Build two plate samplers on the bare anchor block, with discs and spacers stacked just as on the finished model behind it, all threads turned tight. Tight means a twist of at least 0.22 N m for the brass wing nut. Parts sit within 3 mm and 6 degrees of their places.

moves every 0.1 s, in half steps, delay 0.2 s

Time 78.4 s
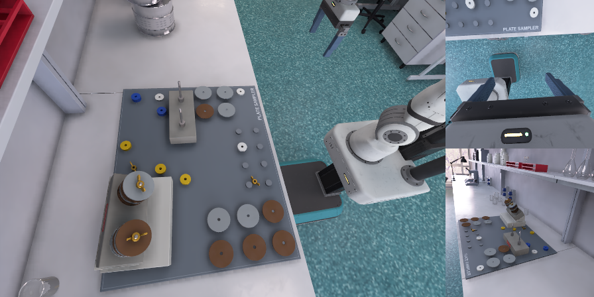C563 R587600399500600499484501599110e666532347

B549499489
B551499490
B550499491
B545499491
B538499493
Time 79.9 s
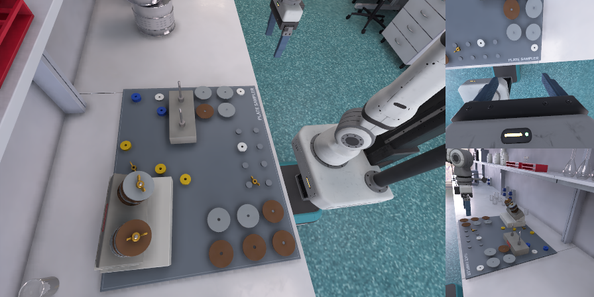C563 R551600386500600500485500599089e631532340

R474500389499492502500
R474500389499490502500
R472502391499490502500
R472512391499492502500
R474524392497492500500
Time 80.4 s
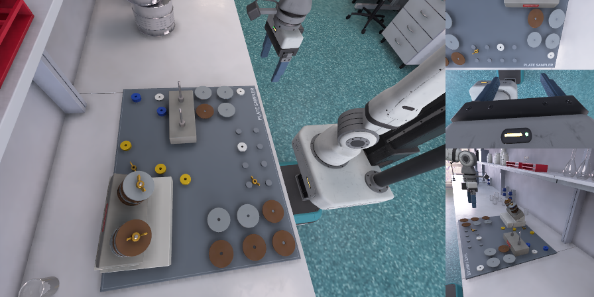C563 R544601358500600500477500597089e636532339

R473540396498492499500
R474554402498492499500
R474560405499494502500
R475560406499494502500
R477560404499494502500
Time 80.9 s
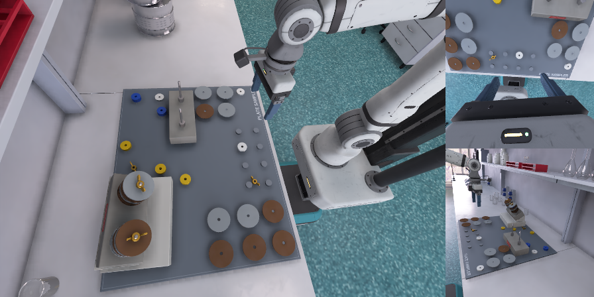C563 R538613332500600501471499596089e630532340

R474562405497492500500
R475562406497492500500
R475560406497494500500
R475560403499494502500
R475562403499494502500
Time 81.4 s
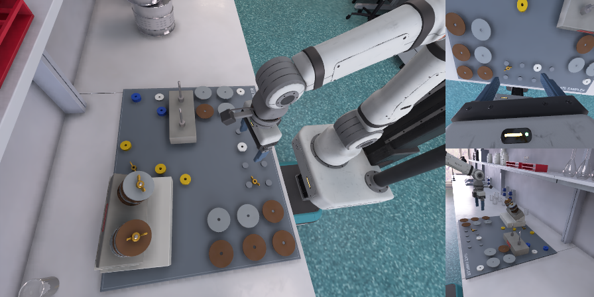C563 R533627310500600500465500594089e616533335

R475562403499492502500
R474560405499492502500
R474560405498494499500
R474560405498494499500
R475562403499494502500
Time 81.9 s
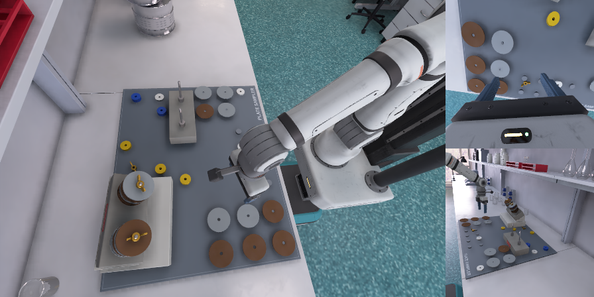C563 R527644283501600501460500591089e600539323

R477560404499494502500
R477560404499492502500
R474560405499492502500
R474560408499494502500
R478554416497494500500
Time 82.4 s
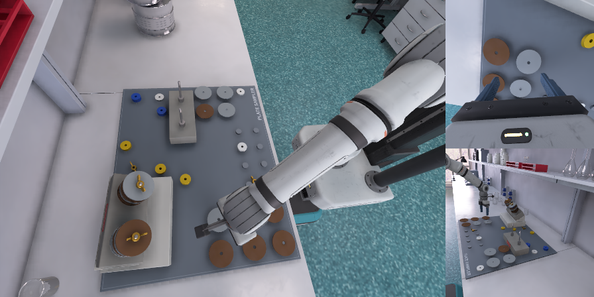C563 R521659259500600501454499589089e586549307

R483542435
R488528454499496502500
R493514477
hold
hold
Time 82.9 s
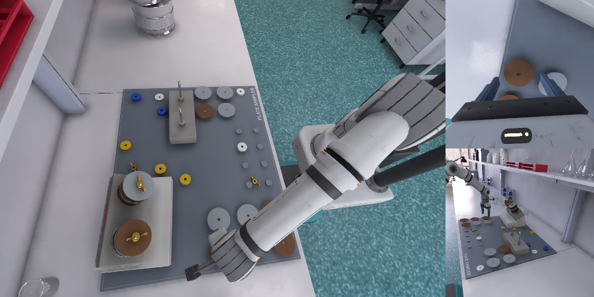C563 R518667246500600500451499587089e579558297

hold
hold
R502516501
R503532503501502498500
R503540503
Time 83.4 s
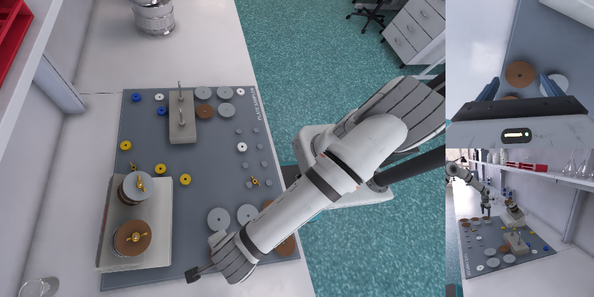C563 R518669246500600500451500587089e579559296

R502532501
R502518501
hold
R500500500
R500500500498500499475
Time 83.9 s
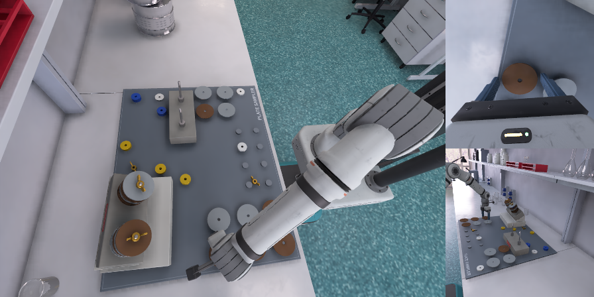C563 R519675246500600501452499588089e577561295

hold
hold
hold
hold
hold
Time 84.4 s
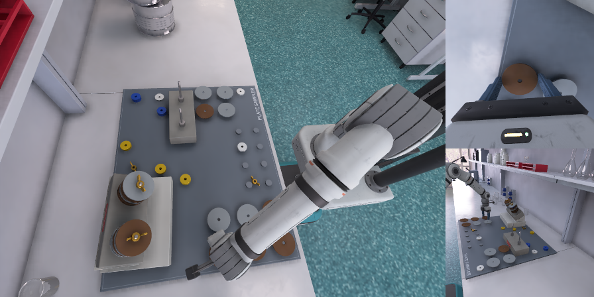C563 R519675246501600500452500588075e577561295

hold
hold
R499480504
R494462513
R484454539500504500500
R474458564500508500500
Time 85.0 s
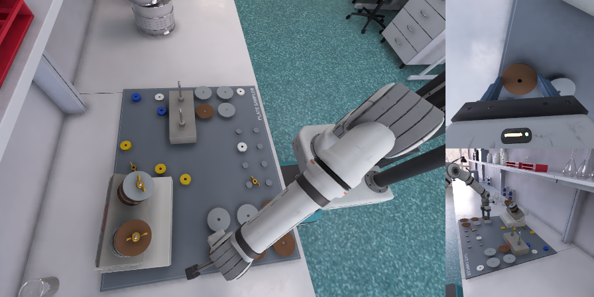C563 R518671247501600500452500588074e578560296

R464464584500510500500
R461468594502510501500
R458470597503510500500
R458470597501510498500
R458470597500510500500
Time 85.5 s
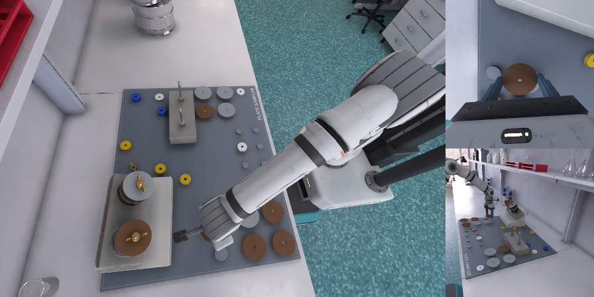C563 R508661270501600500460500592074e578554308

R460470598502512501500
R460470598502512501500
R458470597502510501500
R457470599500510500500
R458468597500510500500
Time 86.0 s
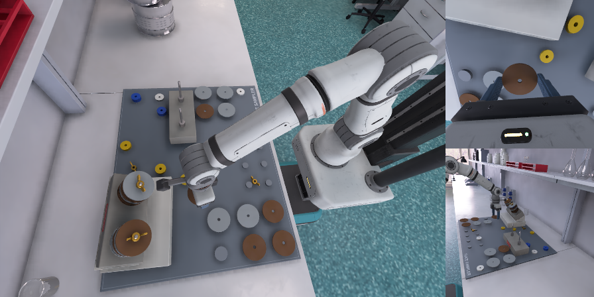C563 R497654296500600500469500595074e576551320

R458470597501512498500
R458470597503512500500
R458470597502510501500
R458470597502510501500
R458470597500512500500
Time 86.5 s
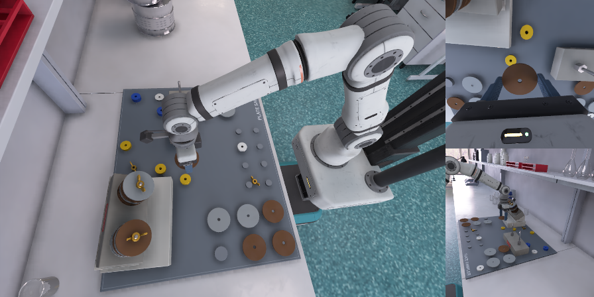C563 R487647318501600500477500597074e572552331

R459472596500512500500
R462472592502510501500
R465472585502508501500
R471478564500508500500
R481486543
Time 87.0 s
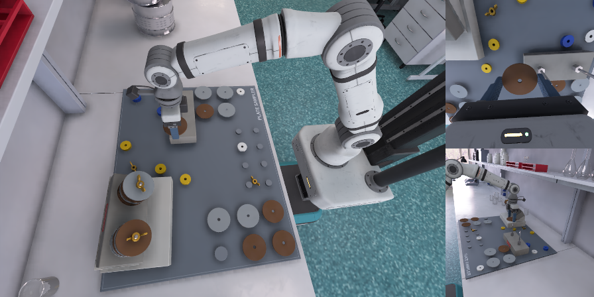C563 R476639344500600500487500599074e567556341

R491494521
hold
hold
R500500500
R502500501
R510500510
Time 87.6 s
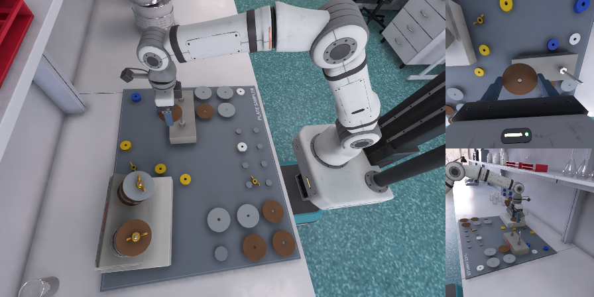C563 R474638348500600500488500599074e565558343

R518500522
R528500533
R529502534502500501500
R523508526
R515512517
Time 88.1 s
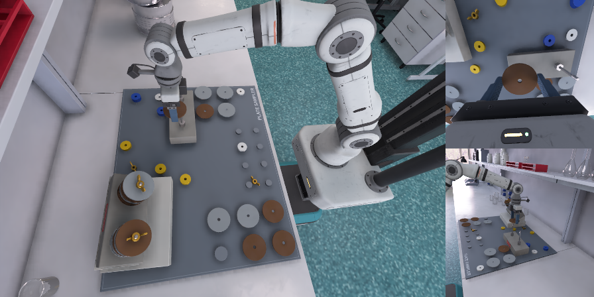C563 R478638354500600500488500599074e568555346

R505516507
R502516501
R501520498
R500526500
R500540500
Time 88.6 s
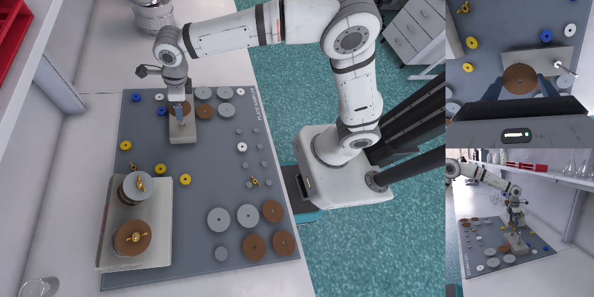C563 R480642356500600501489499599074e569554346

R500556500
R500568500
R500568500
R500554500
R500536500500500500513
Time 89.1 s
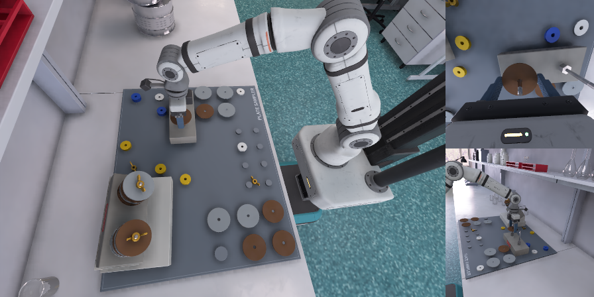C563 R480658356500600501489500599074e565558347

R500516500
hold
hold
hold
hold
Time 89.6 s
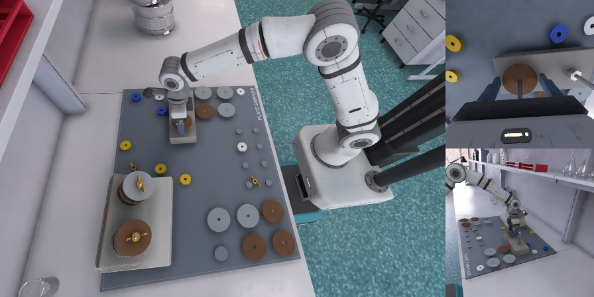C563 R480661356500600501489500599087e563559347

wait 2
R506484499
R514472496
R536472490
R559484484500500500466
R580494477
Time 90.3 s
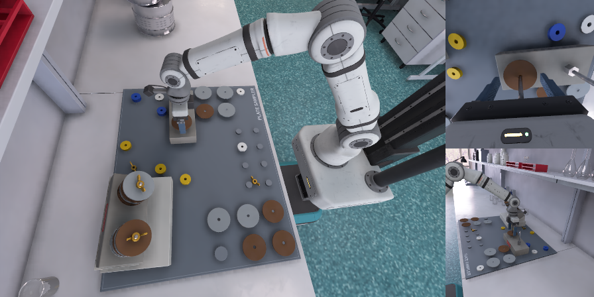C563 R485657354500600501489499599087e567556346

R592502474
R598512474
R598520474
R595524474
R595526474
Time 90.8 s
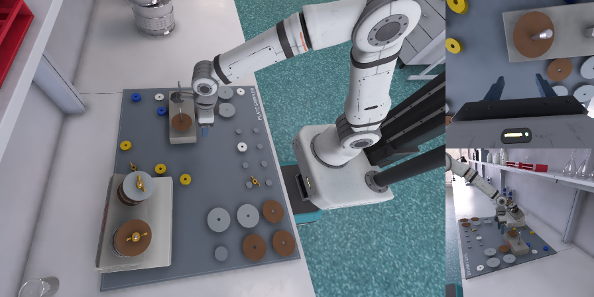C563 R509659348500600501489499599054e583545343

R595526474
R595526474
R590524474
R580522477
R561516482
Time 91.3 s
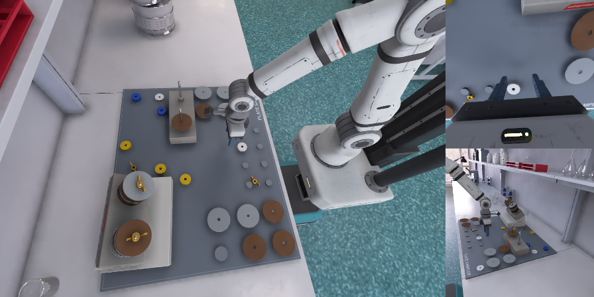C563 R533666341500600501489499599053e596539341

R540510488
R519506495
R507502498
hold
hold
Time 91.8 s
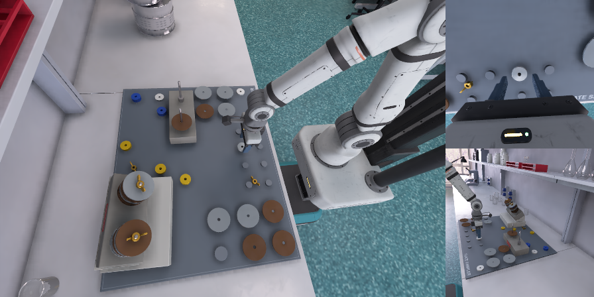C563 R540668339500600501489499599053e600537340

R497514500
R494528501
R494534501
R497530500
R500518500
hold
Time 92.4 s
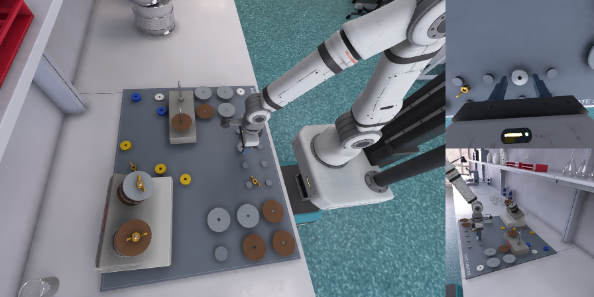C563 R540673339501600501489499599053e594539340

hold
R503500500499500502472
hold
R500500500500500500500
hold
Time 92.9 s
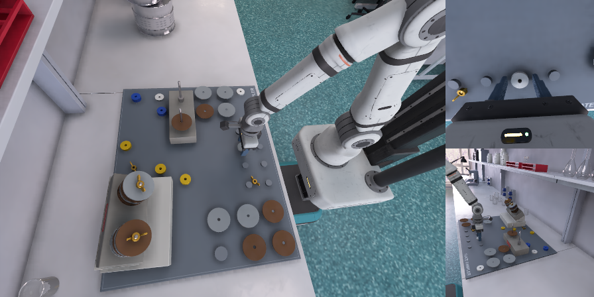C563 R540675339500600500489500599041e594539340

hold
hold
hold
hold
R496480502
R489458504
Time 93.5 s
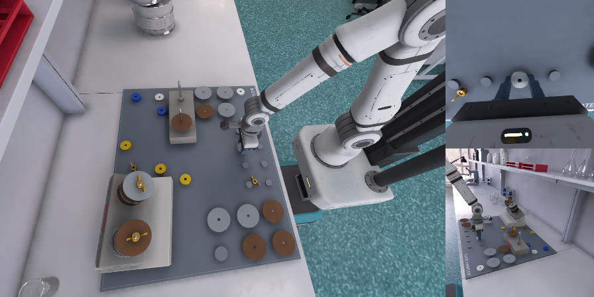C563 R540675339500600500489500599037e594539340

R466440511
R437434518
R417434523
R410436526
R409438527
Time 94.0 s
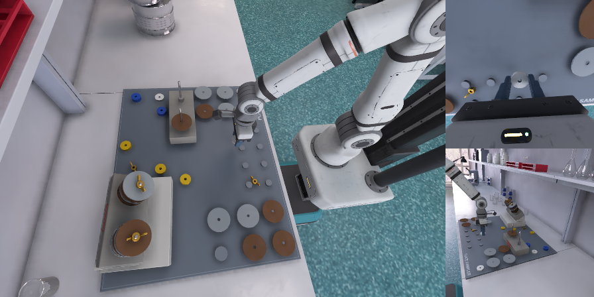C563 R526659343500600500489500599037e597538341

R408438526
R408438526
R409438527
R406440527
R405446526
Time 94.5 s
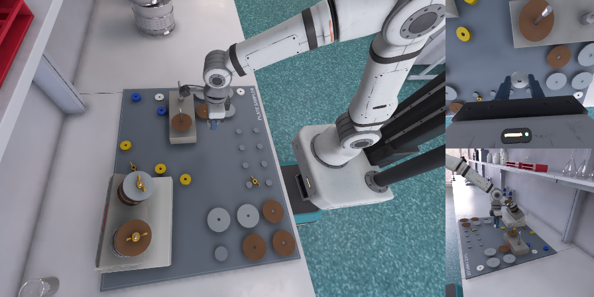C563 R504644349500600500489500599037e587543343

R408464526
R415484526
R437504518
R464514510
R488510503
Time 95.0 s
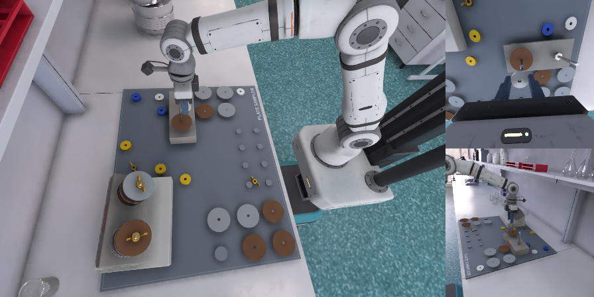C563 R482637355501600500488500599037e572552346

R496502502
hold
hold
R503508500
R503516500
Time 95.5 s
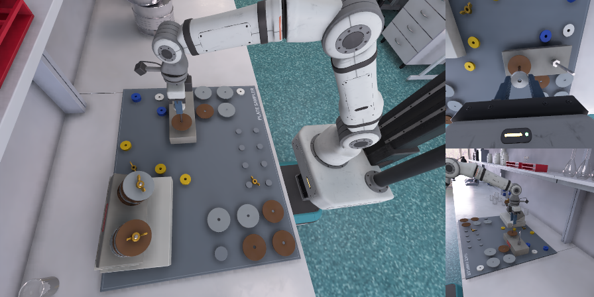C563 R480639356500600500488500599037e570554346

R503520500
R500524500
R500538500
R500556500
R500566500
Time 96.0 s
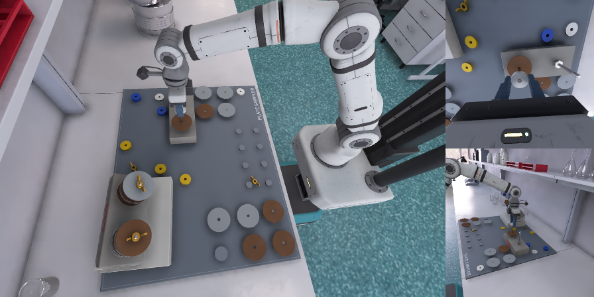C563 R481644356500600500488500599037e568555347

R500564500
R500550500
R500534500500500500513
R500516500
hold
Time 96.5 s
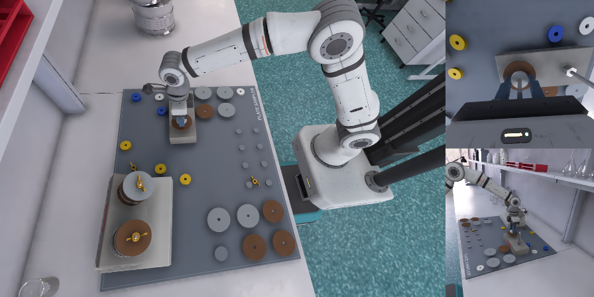C563 R481659356501600500489500599043e564558347

hold
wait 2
R505484497
R514470488
R537470473
R558484457500500500539
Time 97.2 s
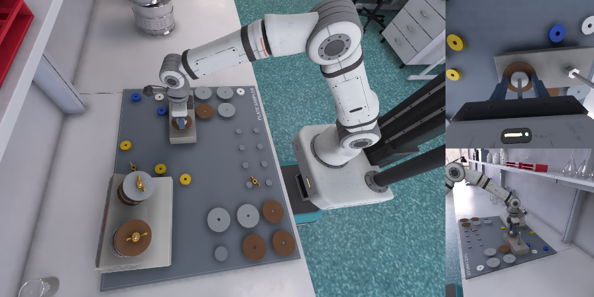C563 R481657355500600500489500599050e566557346

R576494443
R585498435
R589498433
R589500433
R589500433
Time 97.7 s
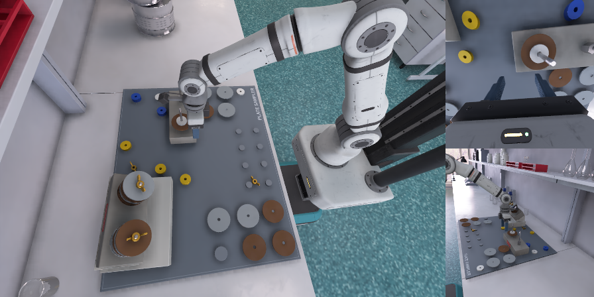C563 R498654342500600500489500599074e580546340

R589500433
R589500433
R589500433
R588500432
R588500429
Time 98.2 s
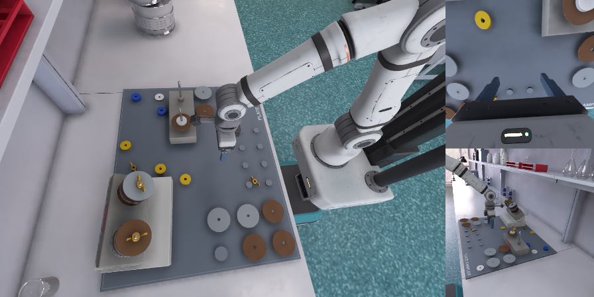C563 R524654324500600501489499599089e597538335

R580502423
R572506417
R560514409
R551522405
R546526401
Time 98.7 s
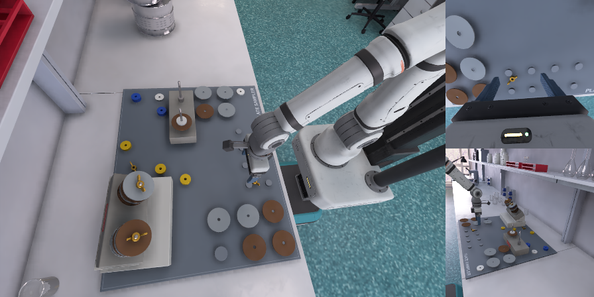C563 R543655306500600501489499599089e609535330

R547524399
R547524399
R547524399
R547524399
R548524402
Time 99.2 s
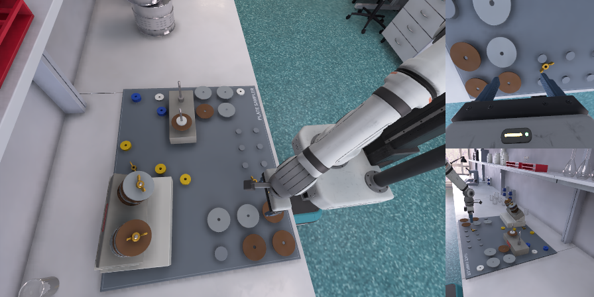C563 R555662281500600501489499599089e607537320

R545524405
R540522412
R531516430
R522510453
R510506475
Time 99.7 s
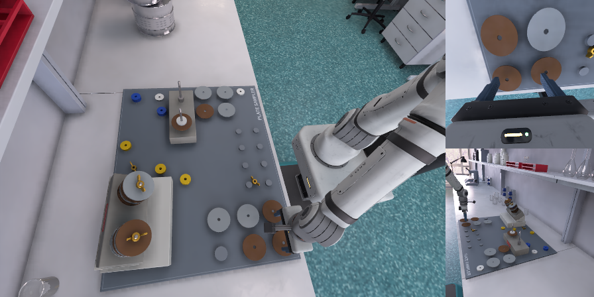C563 R568668256500600502489498599089e607541307

hold
hold
hold
R500498500
hold
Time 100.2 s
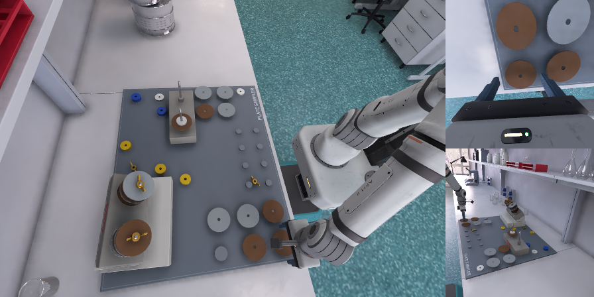C563 R569669253500600501489499599089e606542305

hold
R500498500
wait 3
R499514502
R500526503
R500532503
R500528503
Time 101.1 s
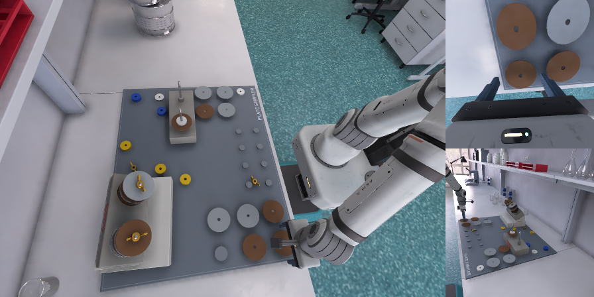C563 R569671253500600501489499599089e605542304

R500516503
R500506500
hold
R500500500497500500475
hold
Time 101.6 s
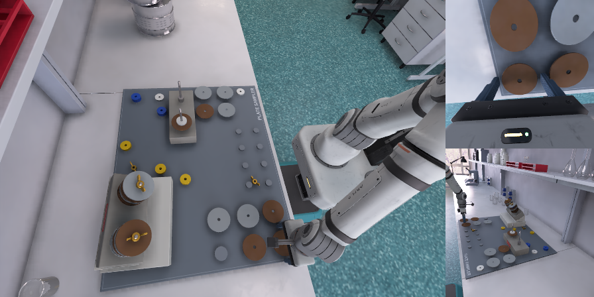C563 R569675254500600501489499599089e604544302

R502498501500500500500
hold
hold
R500500500
hold
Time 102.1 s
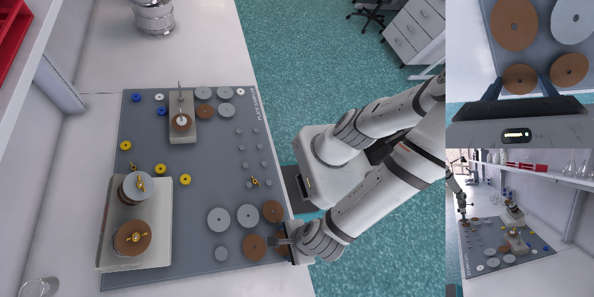C563 R569675254500600500489500599075e604544302

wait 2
R496480505
R491462511
R472452532
R455456553
R438460571
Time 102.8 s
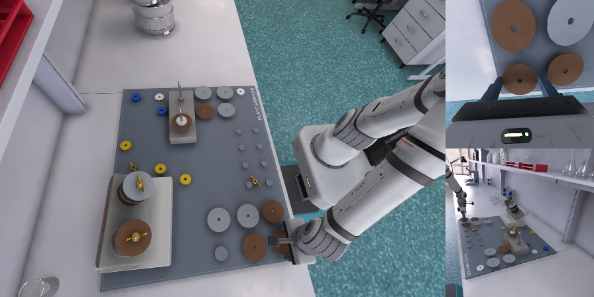C563 R567669257500600500489500599075e606541307

R435462578
R432464581
R431466580
R429466582
R429466582
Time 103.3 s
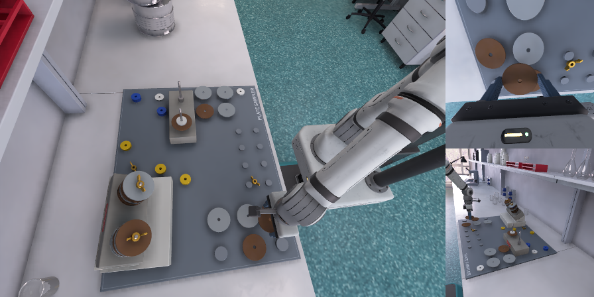C563 R550659276501600499489501599075e605538319

R431466583
R431466583
R429464582
R429464582
R429466582
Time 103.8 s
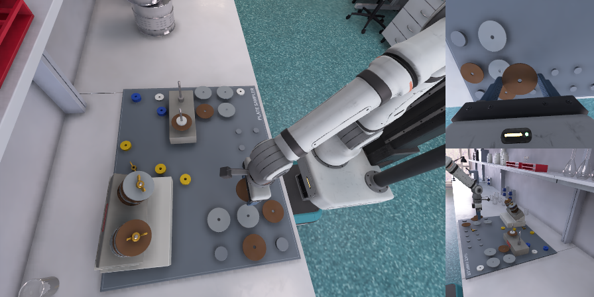C563 R534651295501600499489501599075e602537327

R431466580
R431466580
R431466580
R431466583
R431466583
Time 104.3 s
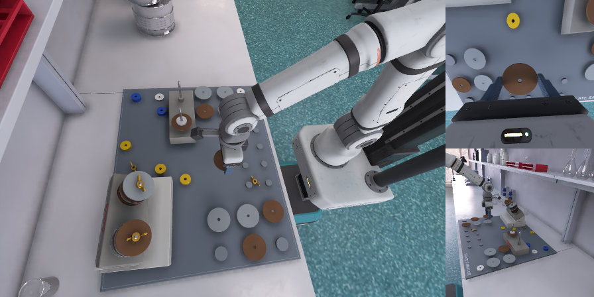C563 R514641317501600499489501599075e595539333

R429472582
R429480582
R428494583
R428506583
R431516580
